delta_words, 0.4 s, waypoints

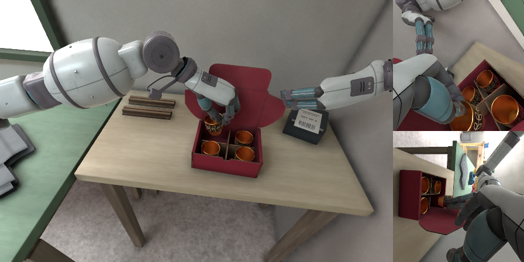R 284 305 452, -33 57 75, -91 0 -40, 48, tips 21 24 153, 30 92 154, 6 92 154. L 86 393 454, 25 95 19, -95 20 25, 0, tips 21 -51 153, 28 -67 154, 7 -65 154. Base. Camera 522, 2 70 71, 100 -3 0

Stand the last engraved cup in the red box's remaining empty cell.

R right 0 tipaway 0 open 1t500500500 L down 24 away 9 ccw 6 tipleft 3t505472488i501518492m500509496 B500500500
